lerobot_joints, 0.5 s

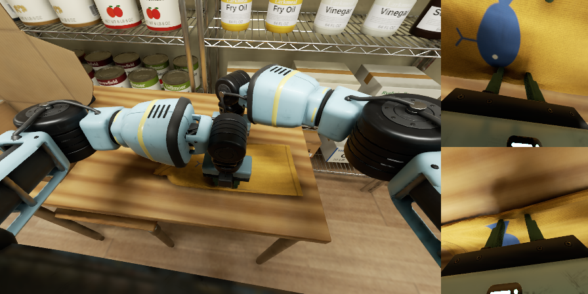R joints 120 -3 -102 56 -80 82 56, 573 33 817, -8 0 -100, 2 -100 0, 43. L joints 110 19 -90 109 74 -90 90, 441 26 815, 10 0 -100, 1 -100 0, 43. Torso joints 356. Base. Head 8 50. Camera 207 11 1253, 64 9 -77, 14 -99 0
{"right_j1.pos": 119.8, "right_j2.pos": -2.6, "right_j3.pos": -102.2, "right_j4.pos": 55.6, "right_j5.pos": -79.7, "right_j6.pos": 81.9, "right_j7.pos": 56.1, "right_grip.pos": 39, "left_j1.pos": 109.8, "left_j2.pos": 19.3, "left_j3.pos": -89.8, "left_j4.pos": 109.1, "left_j5.pos": 73.8, "left_j6.pos": -90.1, "left_j7.pos": 90.2, "left_grip.pos": 39, "t1.pos": 356.4, "forward.pos": 0.0, "left.pos": 0.0, "turn_left.pos": 0.0, "pan.pos": 8.0, "tilt.pos": 50.1}

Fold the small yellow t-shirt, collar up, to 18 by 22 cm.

{"right_j1.pos": 119.4, "right_j2.pos": -2.8, "right_j3.pos": -102.3, "right_j4.pos": 55.0, "right_j5.pos": -79.7, "right_j6.pos": 81.9, "right_j7.pos": 55.7, "right_grip.pos": 32, "left_j1.pos": 109.5, "left_j2.pos": 19.3, "left_j3.pos": -90.0, "left_j4.pos": 108.7, "left_j5.pos": 73.8, "left_j6.pos": -89.8, "left_j7.pos": 89.8, "left_grip.pos": 32, "t1.pos": 356.1, "forward.pos": 0.1, "left.pos": 0.1, "turn_left.pos": 0.0, "pan.pos": 8.0, "tilt.pos": 50.1}
